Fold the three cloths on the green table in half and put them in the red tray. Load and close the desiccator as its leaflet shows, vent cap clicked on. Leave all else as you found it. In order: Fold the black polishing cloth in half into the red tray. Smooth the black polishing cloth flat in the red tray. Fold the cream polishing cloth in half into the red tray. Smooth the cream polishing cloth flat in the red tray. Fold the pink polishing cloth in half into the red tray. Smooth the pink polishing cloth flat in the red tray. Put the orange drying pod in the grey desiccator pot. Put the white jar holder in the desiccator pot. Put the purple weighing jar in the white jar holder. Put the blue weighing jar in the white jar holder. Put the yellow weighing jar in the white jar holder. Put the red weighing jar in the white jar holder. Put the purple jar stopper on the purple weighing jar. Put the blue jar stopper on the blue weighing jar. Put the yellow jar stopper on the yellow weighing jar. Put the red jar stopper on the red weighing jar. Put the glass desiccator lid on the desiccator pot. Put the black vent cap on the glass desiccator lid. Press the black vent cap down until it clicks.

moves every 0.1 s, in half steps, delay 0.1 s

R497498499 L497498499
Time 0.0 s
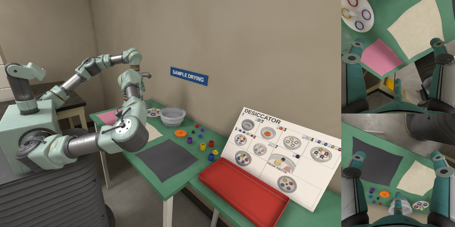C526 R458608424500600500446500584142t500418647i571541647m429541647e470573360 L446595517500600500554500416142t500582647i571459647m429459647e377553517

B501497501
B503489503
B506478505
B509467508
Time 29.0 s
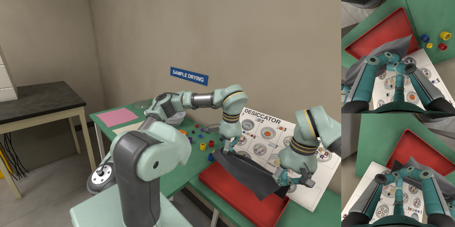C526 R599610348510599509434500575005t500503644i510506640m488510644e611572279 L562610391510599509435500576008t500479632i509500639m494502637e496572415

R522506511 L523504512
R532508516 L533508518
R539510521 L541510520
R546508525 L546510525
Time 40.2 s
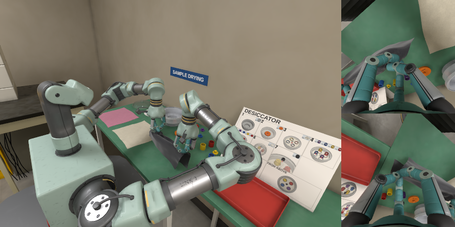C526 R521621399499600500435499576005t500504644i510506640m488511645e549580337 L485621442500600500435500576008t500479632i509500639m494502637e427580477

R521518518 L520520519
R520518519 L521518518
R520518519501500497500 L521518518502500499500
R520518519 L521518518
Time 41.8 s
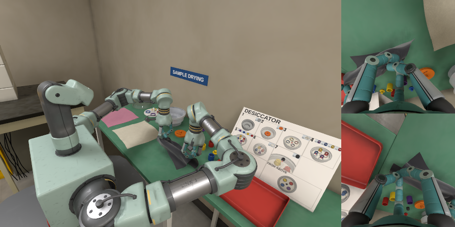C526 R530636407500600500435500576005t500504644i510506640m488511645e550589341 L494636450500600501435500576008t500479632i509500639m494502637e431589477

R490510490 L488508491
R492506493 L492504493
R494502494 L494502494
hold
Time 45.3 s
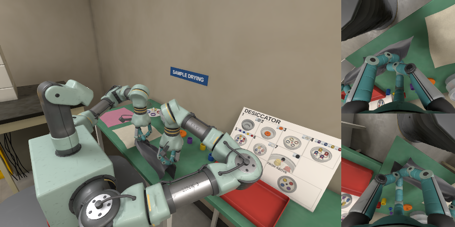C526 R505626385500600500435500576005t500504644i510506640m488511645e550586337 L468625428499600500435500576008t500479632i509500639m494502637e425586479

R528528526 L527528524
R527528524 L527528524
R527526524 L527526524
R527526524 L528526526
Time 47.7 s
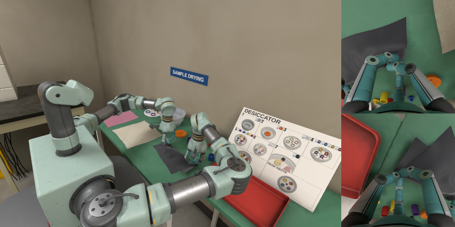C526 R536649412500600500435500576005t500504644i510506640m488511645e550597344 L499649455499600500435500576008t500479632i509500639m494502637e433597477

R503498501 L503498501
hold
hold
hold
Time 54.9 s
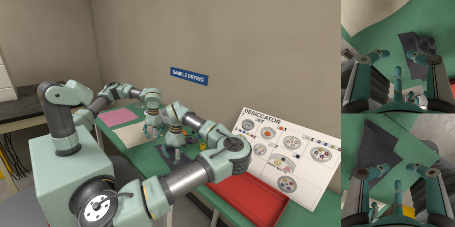C526 R509633403500600500424500435045t500469647i526515647m474515646e546579344 L481634444500600500576500565044t500530647i526485646m474485646e421580479

R495512498500508500500t500502499i497498499m503499499 L498510505502512499500t500496499i497502499m503502499
R492518498500512500500t500510497i488493495m512493496 L498518508502516499500t500491497i489506496m510506496
R490526499502516499500t500497502i505503503m496502503 L498526513502522499500t500503502i503498502m497498502
R487534498502520499500t500503499i496498499m504497499 L497534515501528497500
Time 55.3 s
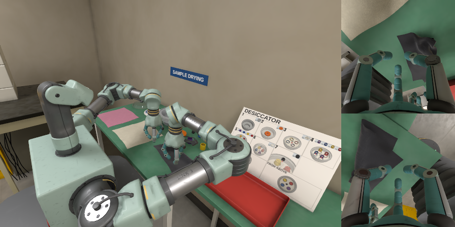C526 R508635403500600500422500438030t500475645i519511644m480511644e546581345 L481635445500600500580500560030t500524645i520489645m480488644e420580480

R486538499502522499500t500495502i507504503m494504503 L498536517501532497500t500505502
R486538499502522499500 L498538517503532496500
R488536500501520497500i505503502m495503502 L497536515503528498500
R490534499501516497500e503534510 L497534511502524499500
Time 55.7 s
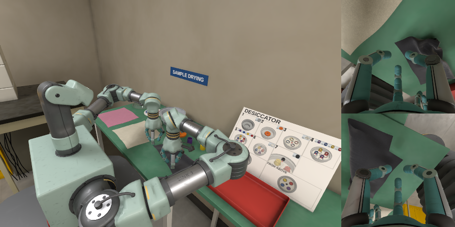C526 R506642404501600501414501448034t500474646i521512645m479512646e547586347 L481642448502600500589498545037t500527647i523487647m477487646e418584481

R494530497e502532508 L498530505
R495526496500504500500 L499526503
R498522497 L500522500
R499518498 L499516498
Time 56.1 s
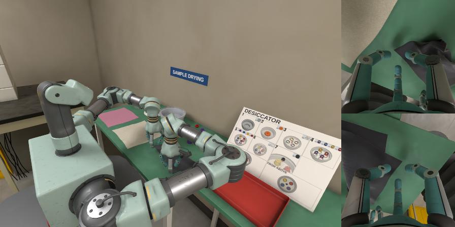C526 R505648403502600501411502455038t500473646i523513646m477513647e547591348 L481648450502600501594498535037t500527647i523487647m477486647e417587482

R499512498 L499510498
R499506498 L498506497
hold
hold
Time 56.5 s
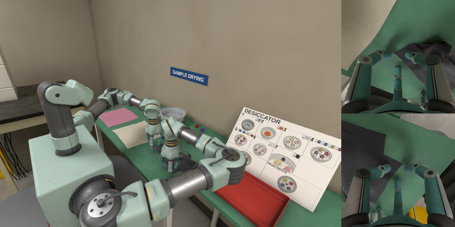C526 R505651404502600501411502455038t500473646i523513646m477513647e547593349 L481651450502600501594498535037t500527647i523487647m477486647e417589482

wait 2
R499500498 L499500498
R499504498 L499502498
R499506498 L499504498
R499506498 L499504498
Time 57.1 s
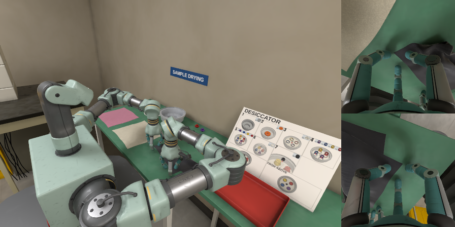C526 R505652404502600501411502455038t500473646i523513646m477513647e547593349 L481652450502600501594498535037t500527647i523487647m477486647e417589482

R499506498 L499504498
L499504498
R501506497 Li501500500
Lm499500500
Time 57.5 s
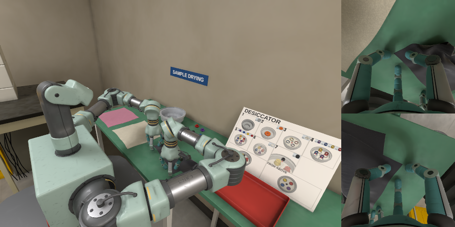C526 R505652404502600501411502455037t500473646i523513646m477513646e547594349 L481652450502600501594497535037t500527647i523487646m477487646e417590482

Rt500500501i501501501
Rm499501501
Li501499501
Ri501501501 Lm499500501
Ri501501501 L499504498
Rt500505500i497499501m503498501 Lt500496500i498501501m502502501
R502504499i496498500m504498500 L502504499t500495500i496502500m503502500
R504504500t500506500m504497500 L504504500t500495500m504502500
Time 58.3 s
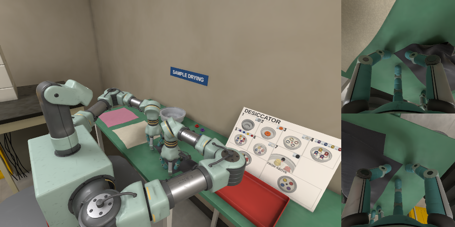C526 R505652404502600501411502455036t500475647i523513647m477513647e547594349 L481652450502600501594498535036t500525647i523487647m477487647e417590482

R507506501t500506500i495497500m505497500 L508506502t500495500i495503500m505503500
R507506501t500506500i495497500m505496500 L510504501t500495500
R509506500t500506500i496497500 L510504501t500495500m504503500
R510506501t500506499i495497499m505494499 L512504500t500495500i496505500m505503500
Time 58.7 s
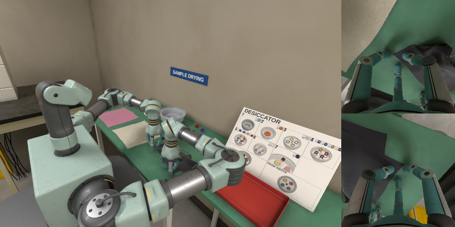C526 R505652404502600501411502454027t500482647i518510647m479515648e548594348 L481652451502600501593498536028t500519647i521485647m482489647e418589482

R512506500t500506500i495497500m505494499 Lt500495500i495506499m505503500
R512506500t500506500i495497500m505494499 L509504500t500495500m505503500
R512506500t500505500i496498500 L509504500t500495500i496506499m505503500
R509504500t500505500i495497500m504496500 L509504500t500495500i496504500m505503500
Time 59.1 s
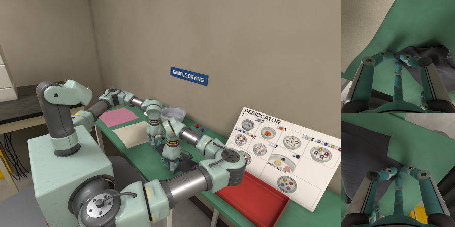C526 R507652405502600501411502455014t500490647i512509647m484511647e548594348 L483652451502600501593498536016t500513647i517489647m487491647e419589482

R507506501t500505500m504497500 L510504501t500495500i496503500
R508506502t500505500i496494500m504497500 L508504502t500495500i496502500m504505499
R510506506t500505500i500496499m505497500 L509504504t500495500i495503500m504505500
R510506506t500505500m505497499 L508504502t500495500m504505500
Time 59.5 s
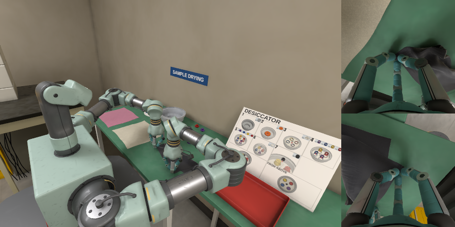C526 R508652405502600500411502455007t500495647i509510648m487508647e548594348 L484652451502600501594498535006t500507647i513492647m491492647e420590482

R507504505t500504500m506496499 L506506503t500495500i495503500m504506499
Rt500503498i495494497m505494497 Lt500495500i495503500m505507499
R504506500t500508495i488491493m511491493 Li494503499m506508498
Rt500512492i482488489m516488489 L501506502i494504499
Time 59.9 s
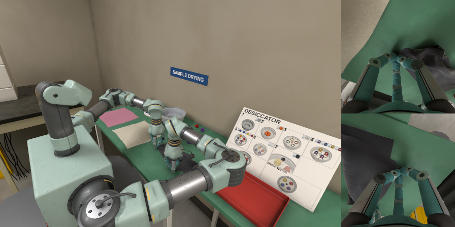C526 R509652405502600501411502455001t500499647i510507647m491507647e548594348 L485652451502600500594498535001t500503648i509495648m493491649e421589481

Ri482488489m515490490 L501506502i493504499m507509498
R500504500t500512493i485489490
Lt500496498i495503497m504507497
R500506500 L501506502t500491495i488507493m510510493
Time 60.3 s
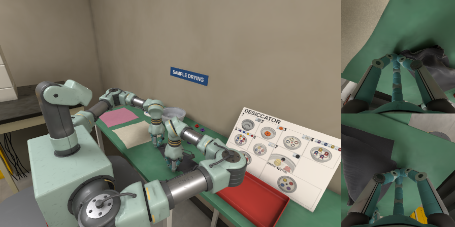C526 R509652405502600501411502455000t500499646i506507646m493506646e548594348 L485651451502600500594498535000t500504649i508495650m494492650e421589481

Lt500486492i482511488m516514488
Lt500483490i479513485m520516485
hold
hold
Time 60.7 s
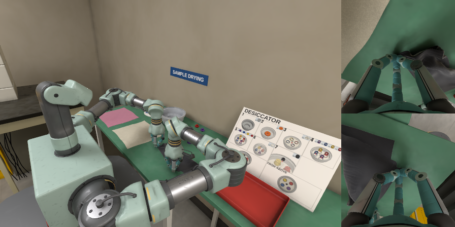C526 R509652405502600501411502455000t500499646i506507646m493507646e548594348 L485652452502600501594498535000t500503648i507495648m496493648e421589481

hold
R500504500 L500502500
R500502500 L500500500
R500498500 L500496500
R500494500 L498492501
R499488498 L498484501
R499480498 L497478499
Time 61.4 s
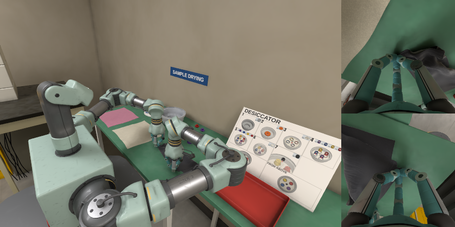C526 R509652406502600501411502455000t500499646i506507646m493506646e548593348 L485651452502600501594498535000t500503648i507495649m496493648e421589481

R498476497 L498476497
R498476497 L498476497
R498480497 L500478496
R499482498 L501482497t500499499i496503498m501505498
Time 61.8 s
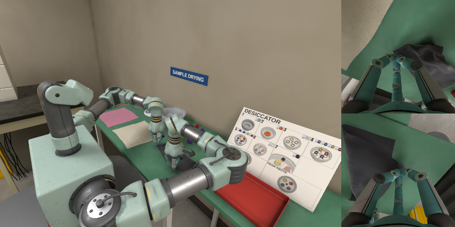C526 R509648406502600501411502455000t500498646i506507646m493506646e548591348 L485647452502600501594498535000t500503648i507495649m496493648e420587481

L501488497t500501499
R499490498t500511492 L499492498m501505498
hold
Rt500505496i492492495m507494495 Lt500497498i494503497m504504497
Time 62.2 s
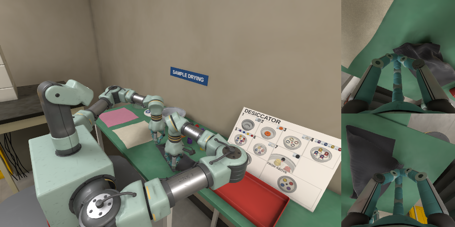C526 R509646406502600501411502455000t500498646i506506646m493506646e547590347 L485646452502600501594498535000t500506648i508496649m494495648e420585481

Rt500501499i498497499m502498499
Rm502499499 Lm504504497
Lt500496498i493503496m505505497
Rt500502498
hold
Ri497498498
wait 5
Lm505504497
hold
Rm503498498 Lt500497498i494502497
hold
hold
Lt500496497i493503496m506505496
hold
Li492503496
R499498498500502500500t500497500i502501500m499501500 Lt500500499i497500498m502502498
R499498498500504500500t500482501i514508501m488507501 L499496498502496499500t500514501i509493500m489495500
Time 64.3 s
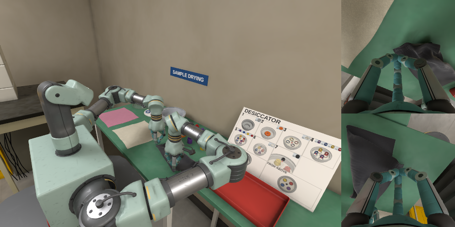C526 R509646406502600501411502455000t500495646i507505646m492505646e547589347 L485646452502600501594498535000t500507647i508497648m495495648e420585481

R497498499500508500500t500469501i524514501m478513501 L502496499502490499500t500524500i520486499m478488499
R496496500498512501500t500475500i524514501m477513501 L503496501502482499500t500526500i522486500m477487500
R494496501499518503500t500481499 L504496503502474499500t500517499i517490499
R492496502497524504500i508504500 L504496503503466498500
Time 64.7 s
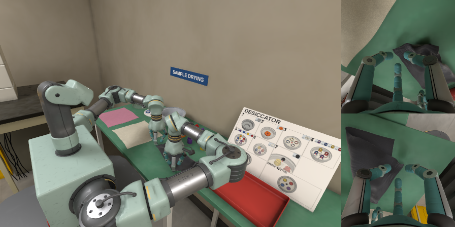C526 R509646406502600500409502459045t500469647i526516647m475515647e547590348 L486645452503600502592497540036t500527647i522487647m479487647e420585481

R492496502497528504500t500496500m497502500 L506496503503462498500t500502500i503499500m497499500
R492494502497530502500i500500499 L508496502503460498500i501500500
R494494501497530502500 L506496503503460498500t500499500i500501500
R493496504497530502500t500501500i499499499 L506496503503460498500
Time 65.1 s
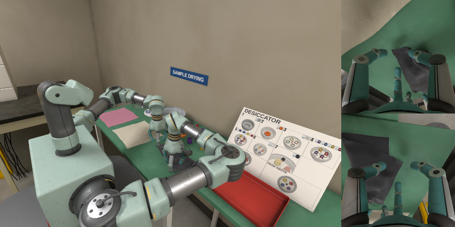C526 R507646407500600498404499474062t500461646i534520647m467519647e547591349 L487645453503600504581495559053t500535647i530482647m471483647e421586481

R492496502496530505500i500499500 L506496503503460498500
R492496502496530505500 L508496502503460498500
R492496502497528504500 L506496503503460498500
R493496504497528502500 L506496503505460497500
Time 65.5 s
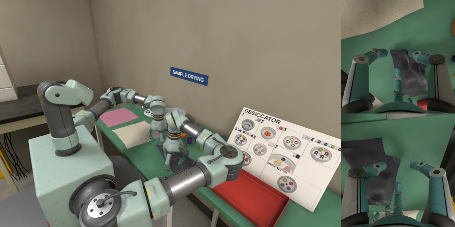C526 R506645407497600496400497492061t500462646i533519646m467519647e546592351 L488645454503600507563493577052t500534646i530483647m471483647e423586480

R492494502497528502500 L506496503505462497500
R492494502497530502500 L506496503503462498500
R494494501497530504500 L506494503503460498500
R494496501497530504500 L506494503503460498500
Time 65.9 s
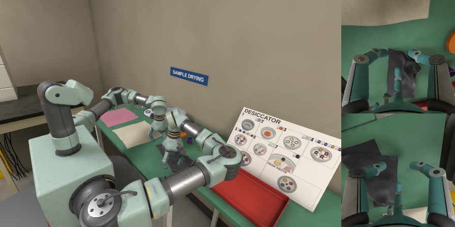C526 R505645408495600495401495510061t500462646i533519647m467519647e546593352 L489645455502599510543490590052t500534646i530483647m471483647e425587480

R494496501496530505500 L506496503503460498500
R492496502496530505500 L507496505503460498500
R493496504497528504500 L506496503503460498500
R493496504497528502500 L506496503503460498500
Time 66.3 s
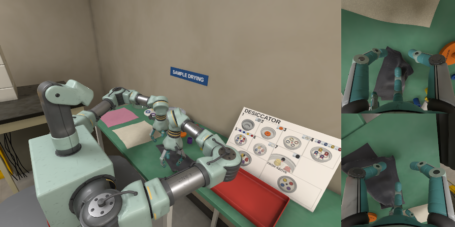C526 R504645409491599494404493529061t500462646i533519647m467519647e545595353 L491644456501599512519488597052t500534646i530483647m471483647e427587479

R494496501497528502500 L508496502503462498500
R493498499495530503500 L506498503503462498500
R494500501497528504500 L505500502504464500500
R494504501497524504500 L505504502504466500500
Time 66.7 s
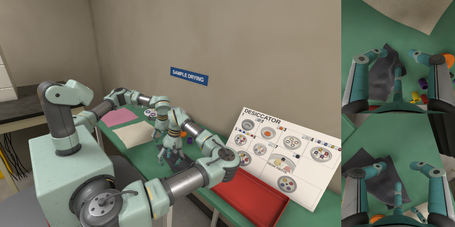C526 R503644410488599493411493545061t500462646i533519647m467519647e545597354 L492644457499599514495486599052t500534646i530483647m471483647e429588478

R494512501498516501500 L504510500503476498500
R496520500 L503518501502488499500
R497524499500502500500 L500522500
R499522498 L498520501
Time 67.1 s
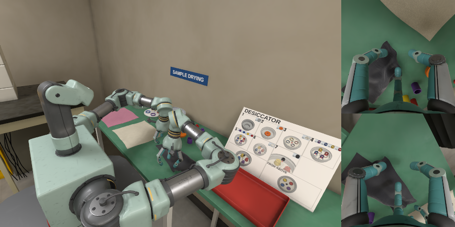C526 R502646410486599493417492555061t500462646i533519647m467519647e545600355 L493646458497599516479484596052t500534646i530483647m471483647e431589478

R499516498 L499514498
R498510497 L499508498
Lm500500499
hold
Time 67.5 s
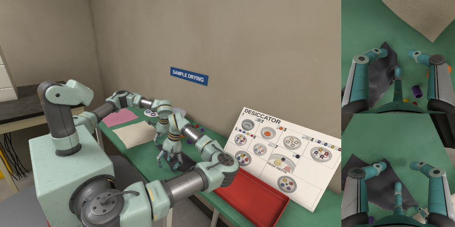C526 R502650410486599493417492555061t500462646i533519647m467519647e545602354 L493649458496599516479484596052t500534646i530483647m471483647e431591478

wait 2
R499500498 L498500497
R499502498 L499502498
R499506498 L497506499
R498506497 L498508501m500499501
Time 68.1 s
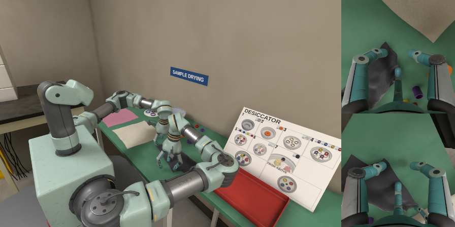C526 R502651410486599493417492555061t500462646i533519647m467519647e545603354 L493650458496599516479484596052t500534646i530483647m471484646e431592478

R498508497 L497508499
L499506498
L499506498
R498504497 Li499500500
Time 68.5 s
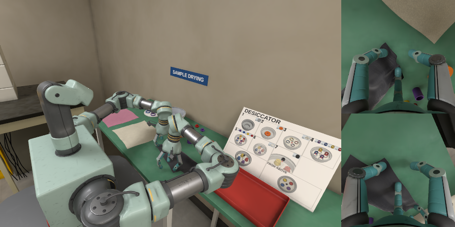C526 R502651410486599494417492555060t500462646i533519647m467519646e545603354 L493651458497599516479484596052t500534646i530483647m471484646e431593478

Rm500499500 L498506501
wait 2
R499504498t500504500i496498500m504498500 Lt500495500i495502500m504502500
R498506501 L499506498
Rt500504500i496498500 L498506497t500495500
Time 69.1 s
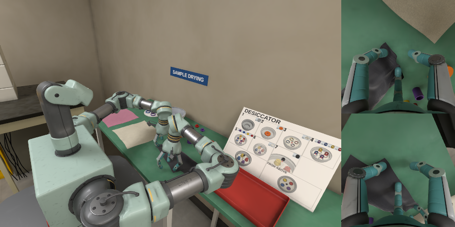C526 R502651410486599494417492555059t500463646i532518647m468519646e545603354 L493651458497599515479484596049t500532646i530483647m472484646e431593478

R497506504t500502500i496498500m503497501 L500506496t500495500i499500500m504502500
R500506504t500501500i496498500m503497501 Lt500495500
R500506504i496498500 L500506496t500495500m504501500
R500506504i496497500m503497500 L500506496t500495500i499498500m505500500
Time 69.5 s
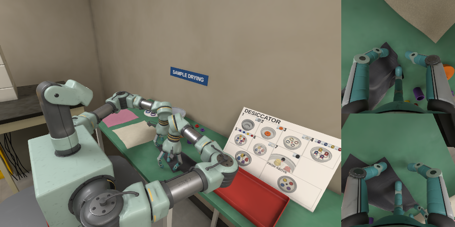C526 R502651411486599494417492555052t500463647i527516647m471518646e545603355 L493651458497599515479484596043t500526646i530485647m473487646e431593478

R500506504i496497500m503497500 Lt500495500m505500500
R500506504i496497500m503497500 L499506494t500495500m505500500
R500506504i496498500m503497500 L499506494t500495500m500498500
R500506504i496498500m503497500 L499506494t500495500
